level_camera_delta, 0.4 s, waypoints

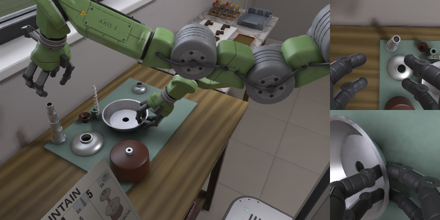R -46 711 786, -54 83 15, 80 56 -22, 0, tips 18 -7 145, 18 7 146, -18 6 146, -18 -8 146. L -297 461 645, -31 93 19, 51 0 86, 48, tips 18 32 147, 18 -32 147, -18 -32 147, -18 32 147. Base. Camera 765, 3 64 76, 100 -5 0

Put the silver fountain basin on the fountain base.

R515439454503484513500t500528481i500458466m500459466r500542467 L500500500500500500501i500500500m500500500r500500500 B500500500
